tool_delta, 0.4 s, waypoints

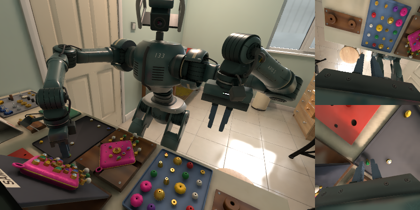R -297 420 404, -1 100 0, -42 0 91, 20. L 187 240 362, -1 100 1, -89 -1 46, 20. Base. Camera 451, 3 46 89, 100 -7 0

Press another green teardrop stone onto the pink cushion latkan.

R500500511500500500500 L500500500 B500500500
